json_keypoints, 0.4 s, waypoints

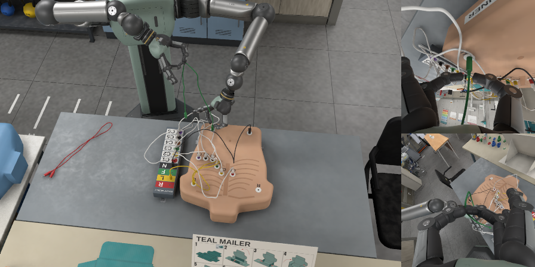R 573 152 515, 42 73 -54, 67 -65 -35, 0, tips 0 -12 130, 23 78 145, 0 2 132, -23 78 145. L 581 257 127, 32 -46 -83, 81 58 0, 15, tips 0 17 129, 23 -102 130, 0 -16 130, -23 -102 130. Base. Camera 1675 83 1571, -59 7 -81, 14 99 -2
{"right": {"points": [522.3, 64.6, 579.8, 566.5, 158.5, 518.7, 579.9, 145.4, 511.7], "thumb": [0.0, -12.3, 129.7], "index": [23.0, 78.0, 145.4], "middle": [0.0, 1.7, 132.0], "ring": [-23.0, 77.7, 145.3]}, "left": {"points": [542.6, 312.1, 225.9, 595.4, 267.0, 126.5, 567.2, 247.0, 126.6], "thumb": [0.0, 16.7, 128.6], "index": [23.0, -102.1, 129.5], "middle": [0.0, -15.5, 130.0], "ring": [-23.0, -101.8, 129.7]}, "base": [0.0, 0.0, 0.000]}

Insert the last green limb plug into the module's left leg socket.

{"right": {"points": [521.8, 65.1, 579.6, 566.7, 158.7, 518.6, 580.1, 145.5, 511.6], "thumb": [0.0, -5.1, 125.6], "index": [23.0, 77.9, 145.5], "middle": [0.0, -9.3, 123.9], "ring": [-23.0, 77.4, 145.1]}, "left": {"points": [511.0, 310.5, 267.7, 567.0, 267.7, 168.3, 532.3, 243.0, 168.5], "thumb": [0.0, 20.7, 128.6], "index": [23.0, -102.0, 129.6], "middle": [0.0, -19.6, 130.0], "ring": [-23.0, -101.5, 130.0]}, "base": [0.0, 0.5, 0.000]}
